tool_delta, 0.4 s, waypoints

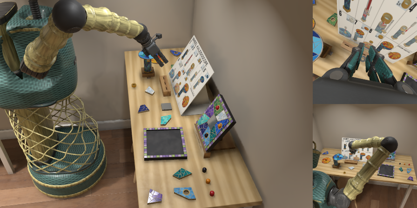R 31 810 1393, 51 84 20, 36 0 -93, 16. Camera 1808, 0 62 78, 100 0 0

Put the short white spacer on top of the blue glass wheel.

R513346471506500491484
